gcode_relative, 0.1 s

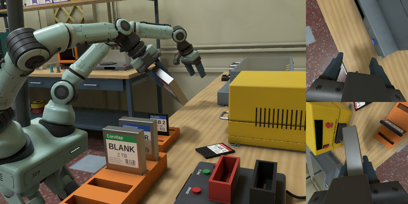R 423 150 203, 53 33 -78, -58 -53 -62, 30. L 415 587 148, 26 40 -88, 84 -55 0, 69. Camera 804 -738 382, -42 87 -26, 91 42 -6

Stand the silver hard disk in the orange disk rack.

T1 G91 G1 X2.2 Y-21.4 Z9.4 A-1.0 B0.7 C2.2 S20.4
